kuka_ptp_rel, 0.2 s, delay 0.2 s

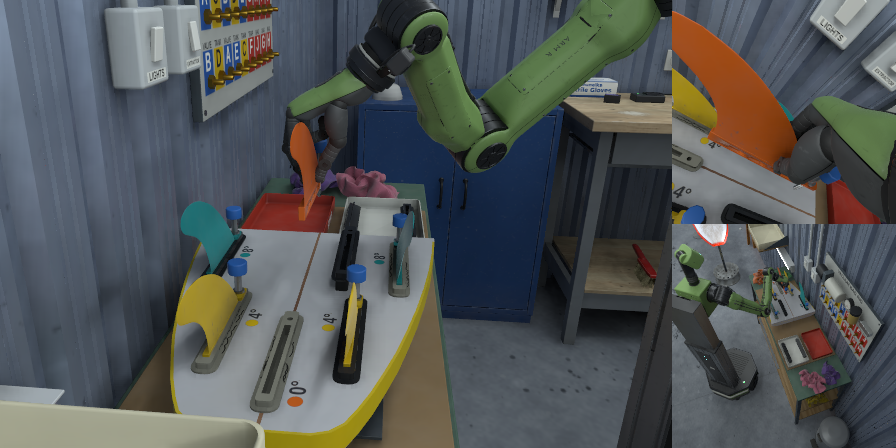R joints 27 32 110 -111 46, 523 -401 266, 2 -6 -100, 58 -81 6, 0, tips 15 39 124, 25 54 126, 6 53 125, -10 43 55. Torso joints 778. Base. Camera 1024 154 485, -65 -67 -36, -72 70 1

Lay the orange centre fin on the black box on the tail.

SET_base({forward 0.0, left 0.0, turn_left -0.68})
